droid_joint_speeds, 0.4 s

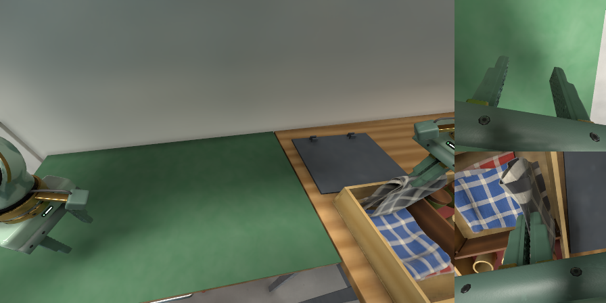R joints 119 101 -97 126 137 -124 -20, 334 -460 167, 2 0 -100, 100 -3 2, 3. L joints 90 69 -80 136 123 -113 -7, 369 269 111, 0 1 -100, -93 37 0, 49. Torso joints 254. Base. Head -10 46. Camera 181 -14 490, 68 -12 -72, -17 -98 0

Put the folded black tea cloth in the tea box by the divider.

[0.01, 0.21, -0.16, 0.16, -0.26, 0.22, -0.19, 1.00, -0.01, 0.00, 0.01, 0.00, 0.00, -0.01, 0.00, 0.56, -0.001, 0.000, 0.000, 0.000, 0.00, 0.00]
